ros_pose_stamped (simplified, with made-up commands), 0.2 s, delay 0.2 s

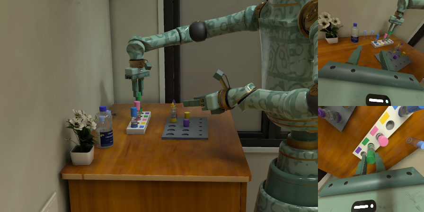R 607 -364 128, -1 0 -100, 71 71 -1, 23. L 440 73 190, 70 -69 -20, -70 -71 0, 52. Base. Camera 667 1384 520, -8 -96 -25, -100 9 -2
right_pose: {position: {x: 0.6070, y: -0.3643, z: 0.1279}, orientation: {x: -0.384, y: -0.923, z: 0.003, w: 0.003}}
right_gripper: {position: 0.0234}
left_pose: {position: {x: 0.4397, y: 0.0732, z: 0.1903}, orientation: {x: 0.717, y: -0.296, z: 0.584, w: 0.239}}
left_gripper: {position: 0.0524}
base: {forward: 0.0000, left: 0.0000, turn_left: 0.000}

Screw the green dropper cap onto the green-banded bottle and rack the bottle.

right_pose: {position: {x: 0.6076, y: -0.3633, z: 0.1253}, orientation: {x: -0.384, y: -0.923, z: 0.003, w: 0.003}}
right_gripper: {position: 0.0137}
left_pose: {position: {x: 0.4392, y: 0.0733, z: 0.1908}, orientation: {x: 0.717, y: -0.296, z: 0.584, w: 0.239}}
base: {forward: 0.0000, left: -0.0001, turn_left: 0.000}
